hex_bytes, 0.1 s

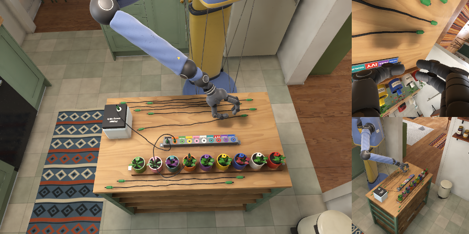R 247 1078 632, 61 71 -34, 79 -56 25, 24, tips 0 -24 158, 15 22 160, -15 23 160. Base. Camera 2071, -4 87 50, 100 4 0

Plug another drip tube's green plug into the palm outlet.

84D86286B8298D2667D7C800800800800800800800800800800800800
